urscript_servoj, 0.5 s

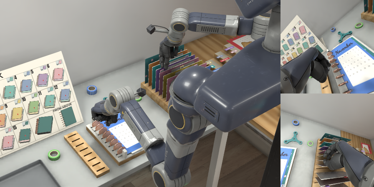R joints 27 77 -87 71 58 -79 72, 597 -136 1015, -22 18 -96, 87 -41 -28, 3, tips 14 38 124, 24 56 125, 6 56 125, -10 40 66, -22 39 60. L joints -2 14 -1 91 -2 -68 3, 537 177 907, 0 0 -100, -100 1 0, 0, tips 21 -44 80, 18 -47 124, 6 -44 75, -10 -40 66, -22 -38 60. Torso joints 692. Base. Camera -526 851 2049, 62 -48 -62, -59 -81 3
servoj([0.4746, 1.3501, -1.5106, 1.2424, 1.0152, -1.3758, 1.2628]) # right
rq_move(246) # right
set_thumb([0.014, 0.038, 0.124]) # right
set_index([0.024, 0.056, 0.125]) # right
set_middle([0.006, 0.056, 0.125]) # right
set_ring([-0.010, 0.040, 0.066]) # right
set_little([-0.022, 0.039, 0.060]) # right
servoj([-0.0353, 0.2527, -0.0211, 1.5837, -0.0279, -1.1840, 0.0535]) # left
rq_move(255) # left
set_thumb([0.021, -0.044, 0.080]) # left
set_index([0.018, -0.047, 0.124]) # left
set_middle([0.006, -0.044, 0.075]) # left
set_ring([-0.010, -0.040, 0.066]) # left
set_little([-0.022, -0.038, 0.060]) # left
set_torso([0.692])
set_base([0.000, 0.000, 0.0000])

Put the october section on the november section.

servoj([0.7964, 1.2807, -1.6704, 1.3523, 0.6816, -0.7965, 0.9224]) # right
rq_move(247) # right
set_little([-0.021, 0.040, 0.060]) # right
servoj([-0.0354, 0.2534, -0.0207, 1.5817, -0.0291, -1.1838, 0.0543]) # left
set_index([0.017, -0.048, 0.125]) # left
set_ring([-0.010, -0.041, 0.066]) # left
set_little([-0.022, -0.039, 0.060]) # left
set_base([0.000, 0.000, 0.0002])
